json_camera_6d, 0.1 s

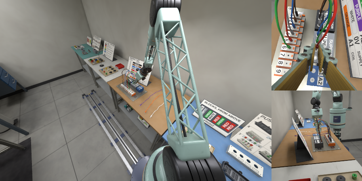R -4 -104 1171, -34 36 87, 75 -45 49, 8. Base. Head -20 44. Camera 861, 0 -72 -70
{"arm": {"position": [-0.004, -0.104, 1.171], "rotation": [-0.562, -0.819, 0.118, 0.752, -0.446, 0.485], "gripper": 0.008}, "base": [0.000, 0.000, 0.000], "head": [-0.351, 0.769]}

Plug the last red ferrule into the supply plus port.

{"arm": {"position": [-0.005, -0.103, 1.172], "rotation": [-0.561, -0.820, 0.116, 0.753, -0.447, 0.483], "gripper": 0.000}, "base": [0.000, 0.000, 0.000], "head": [-0.350, 0.769]}
